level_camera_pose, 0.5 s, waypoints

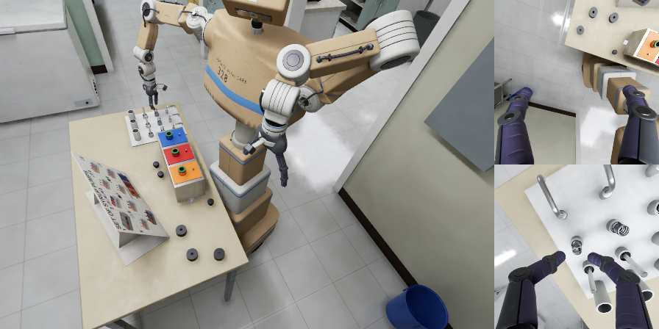R -431 1009 1209, 0 100 -1, -5 -1 -100, 31, tips 0 -24 146, 0 23 146. L 108 576 463, 0 100 0, -70 0 71, 126, tips 0 75 146, 0 -74 147. Base. Camera 1093, 8 78 63, 100 -10 0
R392752552500600499495499400031t500500500i500500500 L527644366500600500430500571126t500500500i500500500 B500500500

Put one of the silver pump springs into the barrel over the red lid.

R392756552500600499495499400031
